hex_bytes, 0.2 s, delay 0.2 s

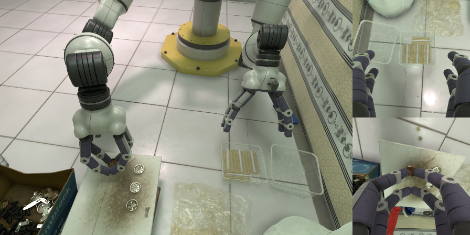R -209 641 357, 3 97 -26, 99 1 12, 14, tips 30 -19 234, 29 20 234, -29 10 231, -29 -10 231. L 330 635 523, -5 85 -52, -100 0 9, 202, tips 29 117 235, 29 -117 234, -29 -117 234, -29 117 234. Camera 806, 2 74 67, 100 -2 0

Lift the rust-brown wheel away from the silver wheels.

85B82288E7FE809856FFF7F780D7FF8007E67F38007E47F180081B7F2800800800800800800000800800800800800800800800800800800800
